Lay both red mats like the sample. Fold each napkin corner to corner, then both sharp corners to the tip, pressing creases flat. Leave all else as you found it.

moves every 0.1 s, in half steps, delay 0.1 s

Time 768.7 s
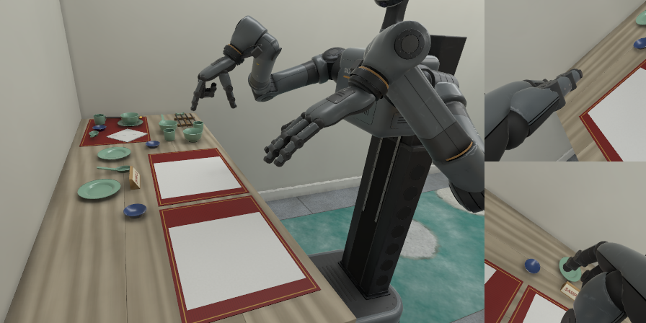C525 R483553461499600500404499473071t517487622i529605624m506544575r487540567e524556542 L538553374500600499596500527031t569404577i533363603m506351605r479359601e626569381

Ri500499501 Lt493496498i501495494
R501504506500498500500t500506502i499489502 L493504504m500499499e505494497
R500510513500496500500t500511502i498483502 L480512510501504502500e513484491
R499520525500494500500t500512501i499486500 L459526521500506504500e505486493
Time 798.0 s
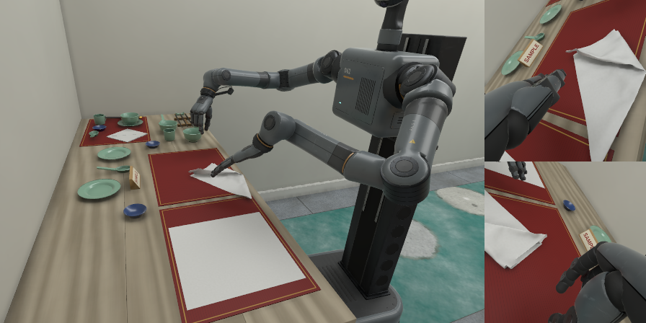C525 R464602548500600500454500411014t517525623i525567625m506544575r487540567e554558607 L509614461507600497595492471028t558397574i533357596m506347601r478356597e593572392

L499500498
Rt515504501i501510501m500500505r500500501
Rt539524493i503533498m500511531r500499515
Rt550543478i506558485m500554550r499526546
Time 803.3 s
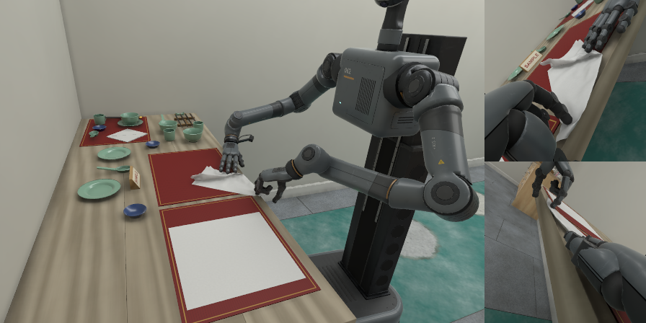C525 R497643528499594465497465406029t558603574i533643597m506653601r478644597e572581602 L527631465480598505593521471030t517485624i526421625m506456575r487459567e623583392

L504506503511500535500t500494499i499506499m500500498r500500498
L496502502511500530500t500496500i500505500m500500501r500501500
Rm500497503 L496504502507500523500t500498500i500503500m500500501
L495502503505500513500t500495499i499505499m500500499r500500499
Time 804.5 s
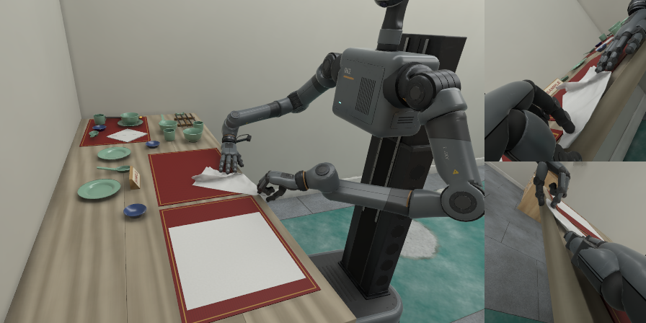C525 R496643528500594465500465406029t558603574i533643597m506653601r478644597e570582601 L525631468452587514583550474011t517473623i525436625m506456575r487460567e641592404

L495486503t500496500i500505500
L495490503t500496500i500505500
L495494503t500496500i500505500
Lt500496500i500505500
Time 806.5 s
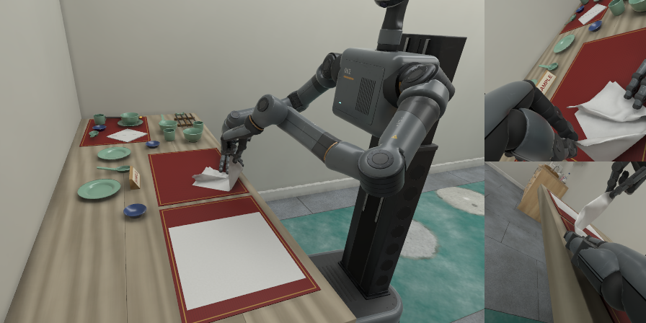C525 R496643528500594465500465406028t558603574i533643597m506653601r478644597e570582601 L495601474496600500595504470000t516461624i524449625m506456569r487460562e580570400

L421522522493500477500m500500497r500500497
L426536522493500477500m500500497r500499497
L432544521492500479500
L447542516494498483500m500499498
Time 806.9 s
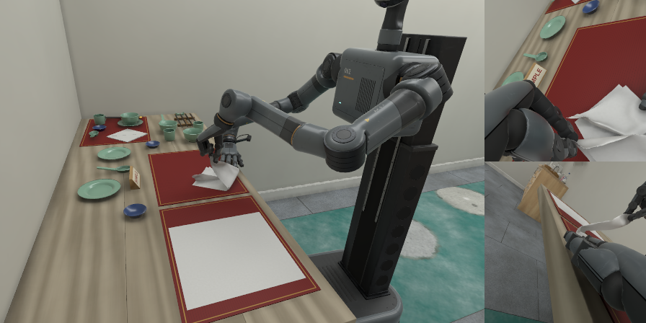C525 R496643528500594465500465406028t558603574i533643597m506653601r478644597e570582601 L479606479515599495594484470000t516460624i524449625m506456565r487459558e563564416

L464532509496498488500r500499499
L481518503497500495500
Lr500499499
L499502498
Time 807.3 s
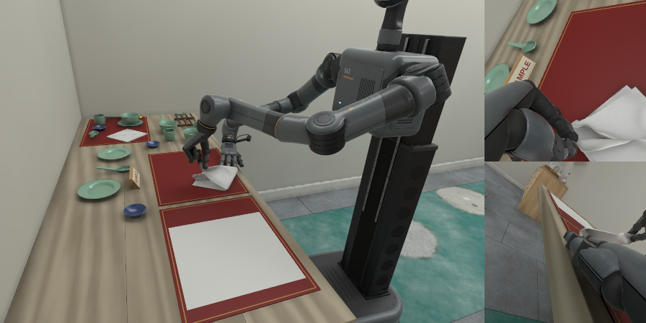C525 R496643528500594465500465406028t558603574i533643597m506653601r478644597e570582601 L471612481526596492592473471000t516460624i524449625m506455564r487458557e557560428

Rm500497505
hold
hold
hold
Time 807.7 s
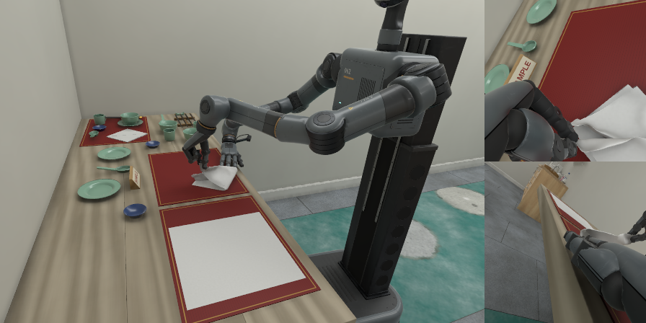C525 R496643528500594465500465406029t558603574i533643597m506653601r478644597e570582601 L471612481525596492592474471000t516460624i524449625m506455564r486457556e557560428

Rm500497503
hold
R500502500502500499500 Lt502494497i500506497m500501502r500501503
Rm500496504 Lt502505499i501493500m500500506r500501505
R500502500 Lt501513500i501485500m500501510r500503507
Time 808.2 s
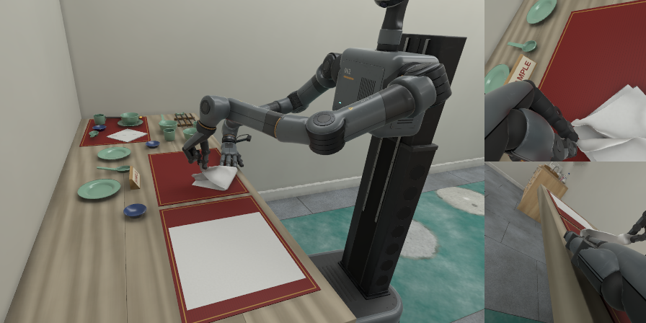C525 R496643528500594465500465406028t558603574i533643597m506653601r478644597e570582601 L471612481525596492592474471000t516460624i524449625m506455564r486458556e557560428

Lt501515500i501484500m500500509r500502507
Lr500500506
Lt500505500m500500502r500500504
Lt500501500i500499500
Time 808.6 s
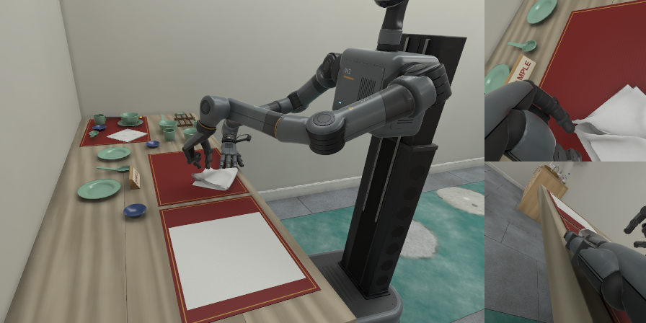C525 R496643528500594465500465406028t558603574i533643597m506653601r478644597e570582601 L471612481525596492592474471012t517474623i525434625m506456574r487460565e557560428

L498498501
L489490501
L479482497
L469476471
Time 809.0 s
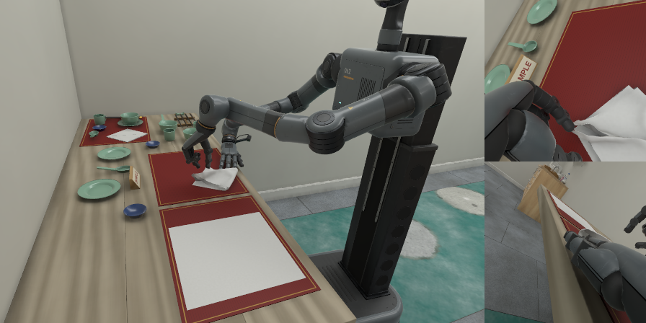C525 R496643528500594465500465406028t558603574i533643597m506653601r478644597e570582601 L470611481525596492592474471014t517475623i525433625m506456575r487460567e556559429

L466472439
L486476415502500504500
L515478411504502507500e530506413
L552486426505504513500e556522389
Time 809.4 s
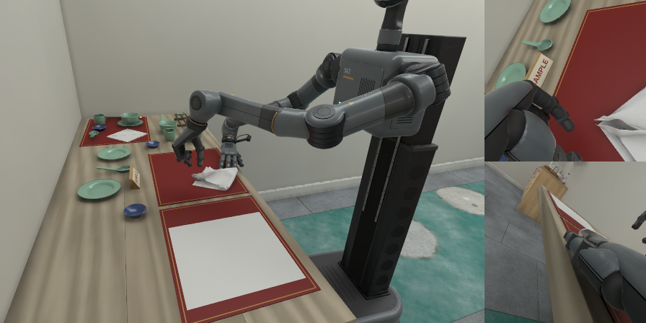C525 R496643528500594465500465406028t558603574i533643597m506653601r478644597e570582601 L465606470524597492592475471014t517475623i525433625m506456575r487460567e556556425

R500500500 L580490446505504515500
R500488500 L597494457505504515500
R496476506 L599494461506504517500
R489464522m500499501 L596496464508506516500
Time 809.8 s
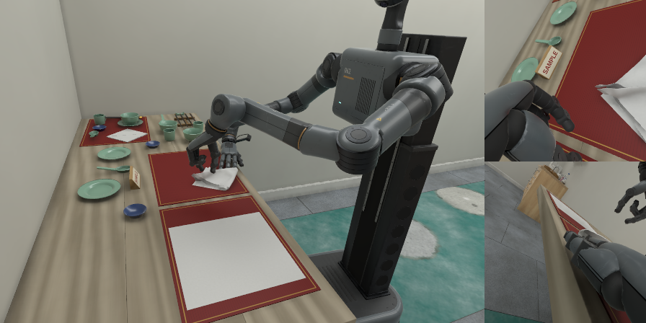C525 R496642528500594465500465406027t558603574i533643597m506651603r478644597e570581602 L480604457513599495594486468014t517475623i525433625m506456575r487460567e571562402

R481456530500502500500m500502497 L590496465506506512500
R488448511498508501500m500503497 L570496474505504509500
R502448481498518501500m500503497 L544498484504502507500
R513468460498526501500e530486523 L520500494
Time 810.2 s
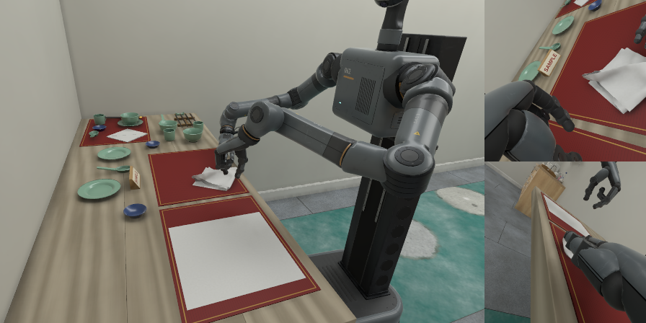C525 R493633532499594465497465406028t558603574i533643597m506651603r478644597e570578605 L498602450501600498593498464014t517475623i525433625m506456575r487460567e591565388

R516492447496532502500 L506500499
R517506442496536502500
R517508440496536502500
R518506439496534505500
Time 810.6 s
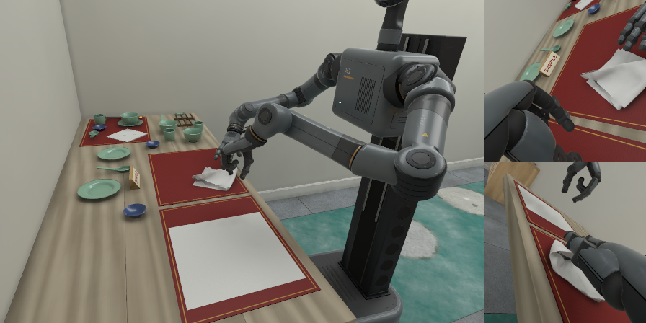C525 R496630522491593465476463410028t558603574i533643597m506653601r478644597e577576608 L500602450500600499593500464014t517475623i525433625m506456575r487460567e595566387

R520506438496534505500e551554467
R520504438495534503500e570582435
R519504436495536503500
R517506437497536504500
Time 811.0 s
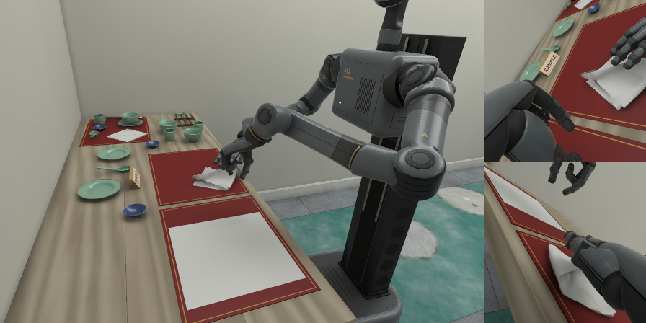C525 R500630509480592465455460420028t558603574i533643597m506653601r478644597e587587602 L500603450500600499593500464014t517475623i525433625m506456575r487460567e594566387

R517510440497536504500
R517522442497534504500
R516534447497532504500e577530373
R511550465498520501500e539512431
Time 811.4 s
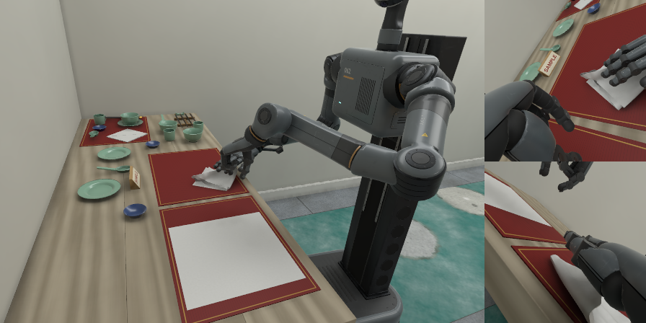C525 R503632496469590469436456437028t558603574i533643597m506653601r478644597e606602576 L500602450500600499593500464014t517475623i525433625m506456575r487460567e594566387

R505562484500508500500e504502487
R501554497e492500506
R501534502e493500508
R500502500e495500507
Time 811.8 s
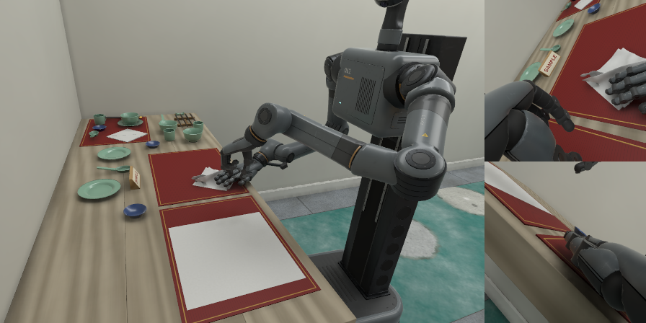C525 R504643491466590471430456444028t558603574i533643597m506653601r478644597e611604567 L500602450500600499593500464014t517475623i525433625m506456575r487460567e594566387

R500476500e497498508
R499452503500502500500e498498510
R495438512e496498513
R479450538500506500500e492498520
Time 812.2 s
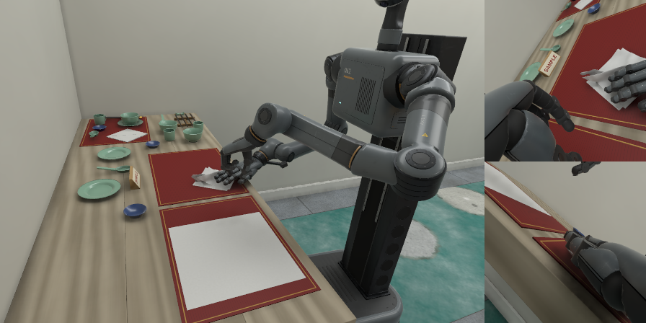C525 R504639492466589471430455444028t558603574i533643597m506653601r478644597e610603569 L500602449500600499593500464014t517475623i525433625m506456575r487460567e594566387

R462468562500512500500e489496523 L500500500
R455486575500516500500
R457494574500514500500
R466498557500512500500
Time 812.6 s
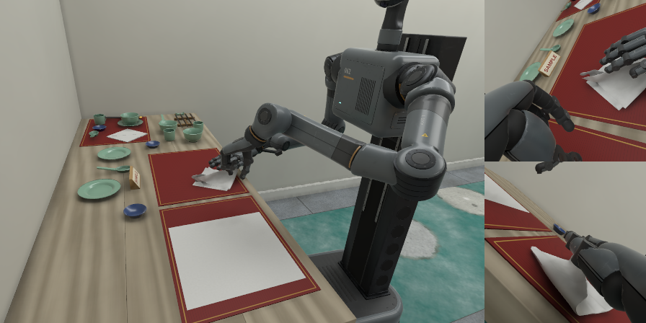C525 R497631503464590474426455449028t558603574i533643597m506653601r478644597e608603574 L500603450500600499593500464014t517475623i525433625m506456575r487460567e594566387

R478498536
R490500516503504501500
hold
R500500500500500500500
